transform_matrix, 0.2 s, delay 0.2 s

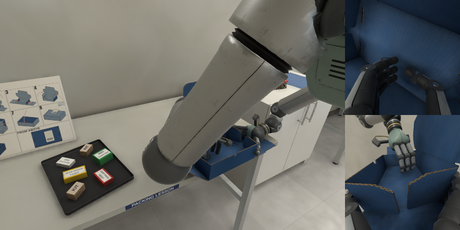R 424 -105 34, -1 99 -10, 100 1 -6, 126, tips 0 -100 127, 23 98 131, 0 97 132, -23 96 133. L 435 30 22, 15 -35 -93, -35 86 -38, 15, tips 0 14 142, 23 -18 146, 0 -18 146, -23 -18 146. Base. Camera -91 509 577, 76 -43 -48, -48 -88 2
right matrix: 0.056 0.998 -0.011 0.424 0.105 0.005 0.994 -0.105 0.993 -0.057 -0.105 0.034; gripper: 0.126; thumb: 0.000 -0.100 0.127; index: 0.023 0.098 0.131; middle: 0.000 0.097 0.132; ring: -0.023 0.096 0.133
left matrix: -0.925 -0.349 0.148 0.435 -0.379 0.858 -0.346 0.030 -0.007 -0.376 -0.927 0.022; gripper: 0.015; thumb: 0.000 0.014 0.142; index: 0.023 -0.018 0.146; middle: 0.000 -0.018 0.146; ring: -0.023 -0.018 0.146
base: 0.000 0.000 0.000

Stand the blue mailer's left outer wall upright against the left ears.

right matrix: 0.084 0.996 -0.019 0.424 0.101 0.011 0.995 -0.103 0.991 -0.085 -0.100 0.030; thumb: 0.000 -0.098 0.129; index: 0.023 0.097 0.132; middle: 0.000 0.095 0.133; ring: -0.023 0.094 0.134
left matrix: -0.926 -0.351 0.140 0.431 -0.378 0.859 -0.344 0.037 0.000 -0.372 -0.928 0.030; gripper: 0.059; thumb: 0.000 0.056 0.147; index: 0.023 -0.025 0.146; middle: 0.000 -0.024 0.146; ring: -0.023 -0.024 0.146
